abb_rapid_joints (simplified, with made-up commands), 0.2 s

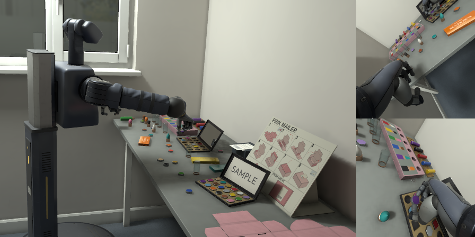R joints 79 27 -92 84 56 -51 43, 643 -49 44, 2 1 -100, 90 43 2, 13, tips 17 26 106, 17 65 108, 6 43 70, -10 41 63, -21 39 57. L joints -8 33 24 139 51 -95 -5, 383 323 79, 4 2 -100, -94 34 -3, 22, tips 16 -21 106, 17 -72 108, 6 -43 74, -9 -40 66, -21 -39 59. Torso joints 597. Base. Camera -599 -1757 659, 56 79 -24, 82 -56 6
T_ROB_R: MoveAbsJ [79.5,27.1,-91.9,83.7,56.2,-51.2,42.6], v10, fine, tool0;
T_ROB_R: g_MoveTo 12.8;
T_ROB_R: Set_thumb [17.1,26.3,106.4];
T_ROB_R: Set_index [17.4,64.8,108.1];
T_ROB_R: Set_middle [6.3,43.3,70.1];
T_ROB_R: Set_ring [-10.1,40.9,62.5];
T_ROB_R: Set_little [-21.1,39.5,56.6];
T_ROB_L: MoveAbsJ [-7.6,33.5,24.3,138.9,51.1,-94.8,-4.8], v10, fine, tool0;
T_ROB_L: g_MoveTo 21.6;
T_ROB_L: Set_thumb [16.4,-21.1,106.3];
T_ROB_L: Set_index [16.7,-72.1,107.7];
T_ROB_L: Set_middle [6.2,-43.3,74.2];
T_ROB_L: Set_ring [-9.5,-40.1,65.5];
T_ROB_L: Set_little [-21.0,-39.4,59.1];
Set_torso [597.0];
Set_base [0.0,0.0,0.0];

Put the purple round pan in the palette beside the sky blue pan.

T_ROB_R: MoveAbsJ [77.1,24.5,-92.2,79.9,54.0,-48.8,42.5], v150, fine, tool0;
T_ROB_R: g_MoveTo 11.3;
T_ROB_R: Set_thumb [17.1,26.5,105.8];
T_ROB_R: Set_index [17.5,62.8,107.6];
T_ROB_R: Set_middle [6.2,43.3,70.6];
T_ROB_R: Set_ring [-10.5,41.2,62.9];
T_ROB_R: Set_little [-21.5,39.4,57.1];
T_ROB_L: MoveAbsJ [-7.6,33.5,24.2,139.0,51.1,-94.9,-4.8], v10, fine, tool0;
T_ROB_L: Set_thumb [16.3,-21.0,106.3];
T_ROB_L: Set_index [16.7,-72.2,107.6];
T_ROB_L: Set_middle [6.2,-43.3,74.3];
T_ROB_L: Set_ring [-9.5,-40.0,65.5];
T_ROB_L: Set_little [-21.6,-39.5,58.6];
